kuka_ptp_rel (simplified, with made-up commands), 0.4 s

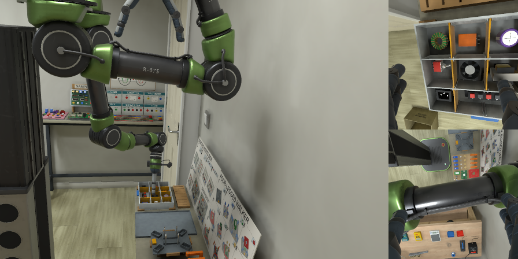R joints -4 76 129 -3 115 2, 275 -202 1619, 0 0 -100, 100 0 0, 126, tips 0 -75 146, 12 74 147, -12 74 147. L joints 44 4 76 16 -102 37, 359 477 867, 3 21 -98, -15 -96 -22, 126, tips 0 73 147, 12 -74 146, -12 -74 147. Torso joints 829. Base. Camera 235 -981 1625, 20 93 -30, 98 -18 8

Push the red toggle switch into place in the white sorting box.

R: PTP_REL {A1 -0.15, A2 -0.04, A3 -0.04, A4 -0.09, A5 0.08, A6 0.09}
L: PTP_REL {A1 4.60, A2 6.60, A3 -7.70, A4 -0.16, A5 0.81, A6 -0.77}
L: SET_thumb({thumb_x 0.0, thumb_y 1.2, thumb_z -1.2})
